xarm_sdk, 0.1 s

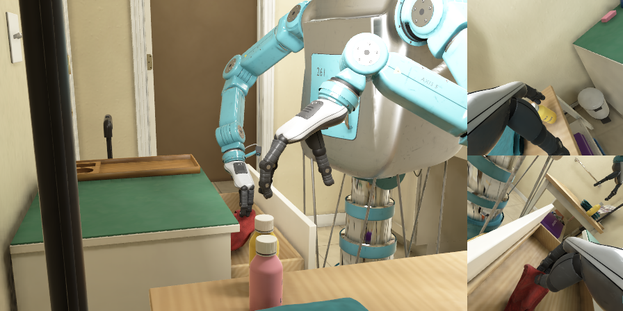R 271 -190 730, 0 0 -100, 17 98 0, 4, tips 15 35 125, 21 53 126, 4 55 125. L 407 311 963, 0 0 -100, -100 0 0, 96, tips 15 12 123, 21 -106 124, 4 -106 125. Base. Camera 797 955 1185, -38 -89 -23, -92 40 -1
right.set_servo_cartesian([271.1, -190.1, 730.2, -179.8, -0.1, 170.0])
right.set_gripper_position(32)
right.move_thumb(15.1, 35.3, 124.6)
right.move_index(20.9, 53.0, 125.8)
right.move_middle(4.3, 54.7, 125.1)
left.set_servo_cartesian([407.4, 311.2, 962.9, 179.8, 0.0, -90.0])
left.set_gripper_position(850)
left.move_thumb(15.1, 12.0, 123.1)
left.move_index(21.2, -105.7, 124.2)
left.move_middle(4.1, -106.2, 125.3)
base.move(0.0, 0.0, 0.0)

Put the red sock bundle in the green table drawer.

right.set_servo_cartesian([277.9, -161.5, 713.2, -179.9, 0.0, 170.0])
right.set_gripper_position(0)
right.move_thumb(15.4, 38.4, 123.7)
right.move_index(20.7, 50.5, 124.9)
right.move_middle(4.3, 54.1, 124.8)
left.set_servo_cartesian([407.4, 311.1, 963.0, 179.8, 0.0, -90.0])
